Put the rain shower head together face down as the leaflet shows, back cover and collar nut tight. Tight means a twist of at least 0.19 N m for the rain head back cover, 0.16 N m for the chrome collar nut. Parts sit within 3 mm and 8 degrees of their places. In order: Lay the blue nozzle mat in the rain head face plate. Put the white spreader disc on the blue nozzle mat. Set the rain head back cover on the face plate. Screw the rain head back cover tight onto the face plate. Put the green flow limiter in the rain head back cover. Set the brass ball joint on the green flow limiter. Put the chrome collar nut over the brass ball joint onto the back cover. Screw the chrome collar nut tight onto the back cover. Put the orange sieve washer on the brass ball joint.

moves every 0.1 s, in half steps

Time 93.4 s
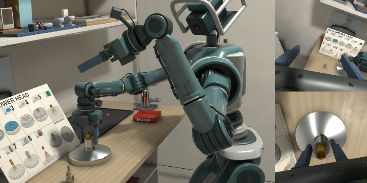C514 R446633579501600500598499482050e493588635 L465537487413543522524498597110e543580457

R500496500503404500500e500492500
R500498500503392500500
R500500500502386501500
R499500502500386500500
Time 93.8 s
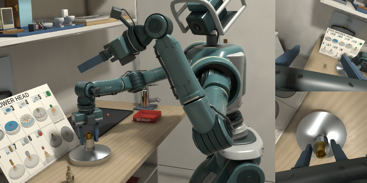C514 R445633579500600501581499558050e492586635 L465537487413543522524498597110e543580457

R500500500500386500500
R500500500502386501500
R500500500502384501500
R500500500503386500500
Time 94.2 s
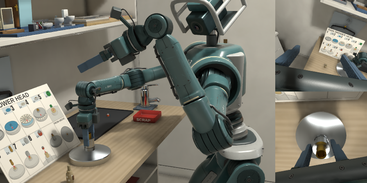C514 R445633579499600501521499598050e491583637 L465537487413543522524498597110e543580457

R500500500501386498500
R500500500500386500500
R500500500500386500500e499500504
R500500497500386500500
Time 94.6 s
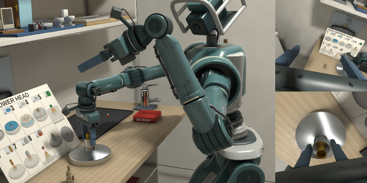C514 R445633579499600500433499574050e491581638 L465537487413543522524498597110e543580457

R500502497500386500500
R499500502502386501500
R499500502502386501500
R500502500500386500500
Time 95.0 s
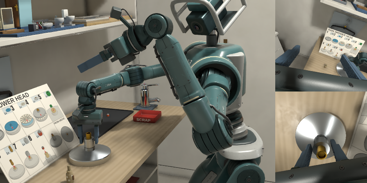C514 R445633578499600499400499498050e490580639 L465537487413543522524498597110e543580457

R500502500500386500500
R502502501502386501500
R500500500502384501500
R501500498503396500500
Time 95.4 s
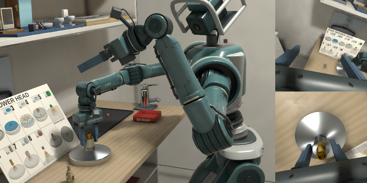C514 R445633579499600499434498425050e490578639 L465537487413543522524498597110e543580457

R501502498501414498500
R500502500500442500460
R499500502500472500460
R500500500500492500460
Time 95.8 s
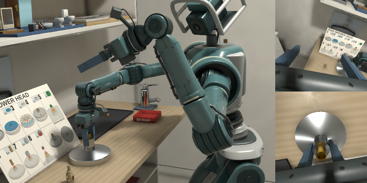C514 R445633578500600499465499406039e490577639 L465537487413543522524498597110e543580457

R500500500500500500461
hold
hold
R500502500500516500500
R500502500500542500500
